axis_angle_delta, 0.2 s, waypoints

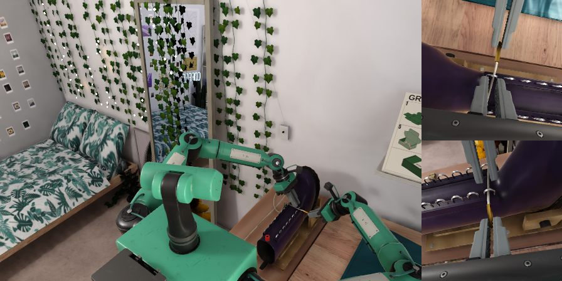R 685 -83 902, 0 75 -66, 100 -3 -3, 6. L 690 -5 923, -2 -53 -85, -100 1 1, 11. Base. Camera -308 -469 1903, 63 58 -51, 63 -77 -10

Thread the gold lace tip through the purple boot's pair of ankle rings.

right position: -1.6 -0.9 1.4; rotation: 0.00 0.76 -0.65 5.4; gripper: 0.0
left position: -0.2 0.0 0.9; rotation: -0.15 0.94 -0.31 0.1
base: 0.0 0.0 0.0
